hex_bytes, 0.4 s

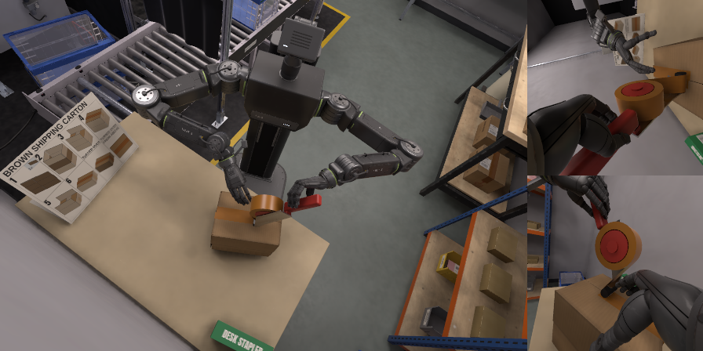R 109 950 452, 51 85 -15, 16 -27 -95, 81, tips 12 -11 103, 18 90 104, 3 89 105, -11 90 102, -23 86 86. L 246 806 342, -35 47 -81, 94 16 -31, 15, tips 19 -26 104, 17 -57 106, 4 -51 105, -9 -43 100, -23 -46 91. Base. Camera 1972, 16 87 47, 98 -18 0

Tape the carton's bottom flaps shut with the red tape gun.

5CA92D7387C94F24690008008008008008008008008008008008008008008008007F995C7A2800800800FFF800800800800800800800800800800800800800800800800800800
